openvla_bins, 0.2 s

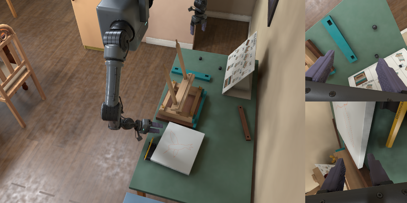R 41 171 1711, 93 17 33, -36 64 68, 46. L 320 -501 1926, 3 67 74, 88 -37 30, 85. Base. Camera 1464, -2 -66 -75

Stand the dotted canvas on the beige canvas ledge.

127 128 129 129 129 129 125 126 103 152 129 124 124 231 128 128 128
